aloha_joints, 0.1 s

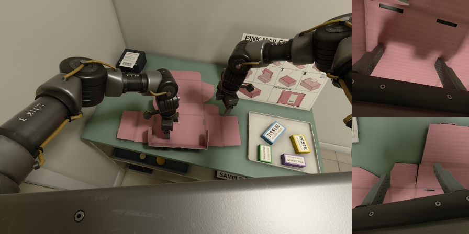R joints 84 25 -122 82 -55 0 49, 537 -248 63, -1 0 -100, -99 -17 1, 84. L joints 70 -3 -110 70 -66 -12 67, 468 7 15, 0 0 -100, 99 -12 0, 100. Torso joints 830. Base. Camera 111 -3 728, 50 -3 -87, -6 -100 0
[1.225, -0.052, -1.923, 1.229, -1.149, -0.215, 1.173, 0.91, 1.464, 0.437, -2.131, 1.435, -0.961, -0.006, 0.850, 0.77, 0.830, 0.000, 0.000, 0.000]

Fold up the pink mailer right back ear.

[1.199, -0.060, -1.941, 1.186, -1.117, -0.219, 1.147, 0.91, 1.447, 0.379, -2.191, 1.295, -0.864, 0.045, 0.517, 0.77, 0.828, 0.000, 0.000, 0.000]
